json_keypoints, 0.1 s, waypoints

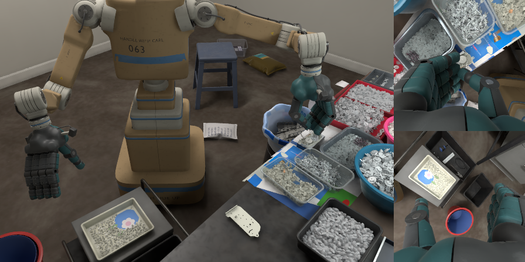R 647 -250 690, 34 22 -91, 92 -25 29, 156, tips 0 -96 181, 43 93 184, 14 93 184, -14 93 184, -43 93 184. L 529 584 813, 17 16 -97, 6 -99 -15, 0, tips 0 9 177, 43 -9 182, 14 -9 182, -14 -9 182, -43 -9 182. Camera 1357 188 1457, -78 1 -63, 1 100 0
{"right": {"points": [605.8, -277.0, 799.8, 565.5, -228.0, 665.0, 728.6, -272.3, 715.7], "thumb": [0.0, -95.9, 180.6], "index": [42.7, 93.0, 183.6], "middle": [14.2, 93.0, 183.6], "ring": [-14.2, 93.0, 183.6], "little": [-42.7, 93.0, 183.6]}, "left": {"points": [509.0, 565.8, 930.2, 530.1, 574.5, 812.0, 528.8, 594.3, 814.9], "thumb": [0.0, 9.3, 177.3], "index": [42.7, -8.9, 181.8], "middle": [14.2, -8.9, 181.8], "ring": [-14.2, -8.9, 181.8], "little": [-42.7, -8.9, 181.8]}}

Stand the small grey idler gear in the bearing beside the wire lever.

{"right": {"points": [606.4, -277.6, 799.9, 565.0, -227.6, 665.9, 728.4, -272.9, 714.6], "thumb": [0.0, -95.8, 180.6], "index": [42.7, 92.8, 183.7], "middle": [14.2, 92.8, 183.7], "ring": [-14.2, 92.8, 183.7], "little": [-42.7, 92.8, 183.7]}, "left": {"points": [508.6, 565.4, 929.3, 530.0, 574.0, 811.1, 528.9, 594.0, 814.1], "thumb": [0.0, 7.0, 176.2], "index": [42.7, -8.4, 181.7], "middle": [14.2, -8.4, 181.7], "ring": [-14.2, -8.4, 181.7], "little": [-42.7, -8.4, 181.7]}}
